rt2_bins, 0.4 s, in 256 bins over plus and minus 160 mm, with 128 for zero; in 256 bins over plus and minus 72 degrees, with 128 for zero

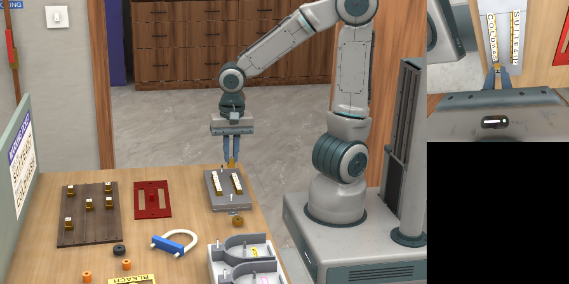R 319 -125 80, 0 0 -100, 100 -2 0, 12. Base. Camera 578 1313 737, -13 -91 -39, -99 14 0

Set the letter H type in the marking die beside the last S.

0 125 126 124 128 129 129 255 128 128 128
